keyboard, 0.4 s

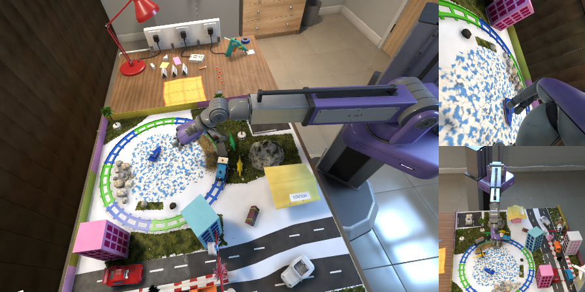R -179 697 508, -28 90 33, -85 -7 -52, 53, tips 15 14 122, 24 82 123, 6 82 123, -9 31 78, -18 32 70. Camera 804, -5 82 58, 100 6 0

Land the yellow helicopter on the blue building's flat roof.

> a5 f12 w51 k9 q1 l6 z22 thumb 0 -8 0 index 0 8 -1 middle 0 8 0
